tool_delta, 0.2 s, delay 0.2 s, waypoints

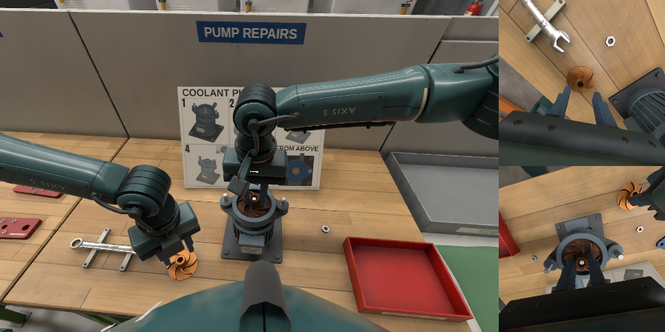R 10 373 279, 0 100 -1, -100 0 8, 22. L -153 459 200, 0 100 -1, 84 0 55, 41. Base. Head 3 45. Camera 532, 0 70 71, 100 0 0

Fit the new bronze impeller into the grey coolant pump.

R502491467500500499478 L504498545500500508459 B500500500 E500500
